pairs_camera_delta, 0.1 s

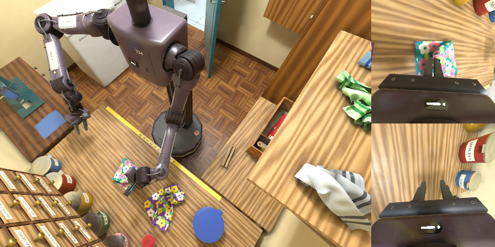R -600 38 1006, -13 80 58, -50 45 -74, 36. L -302 312 949, -54 36 76, -65 -75 -11, 3. Base. Camera 1879, -4 -41 -91

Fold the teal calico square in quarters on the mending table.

R: position x=+0 y=+0 z=+0 | L: position x=+8 y=+11 z=+12 rotation rx=+1.0 ry=-1.6 rz=+1.4 grip=+2 | base forward=+0 left=+0 turn_left=+0.0
